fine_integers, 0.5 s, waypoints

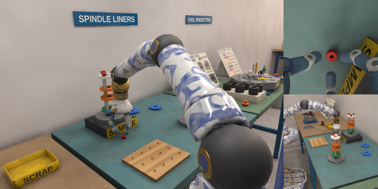R 628 -193 865, 0 0 -100, 98 -20 -1, 35, tips 0 -25 147, 22 13 147, -22 13 147. Base. Camera -66 312 1289, 71 -64 -29, -68 -74 -4
62833,-19315,86486,-24266,-19867,21,3543,0,-2542,14651,2247,1271,14675,-2225,1328,14659,0,0,0

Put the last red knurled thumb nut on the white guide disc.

63032,-19286,83809,-24182,-19985,23,3535,0,-2539,14656,2241,1257,14680,-2282,1293,14660,-1,19,0
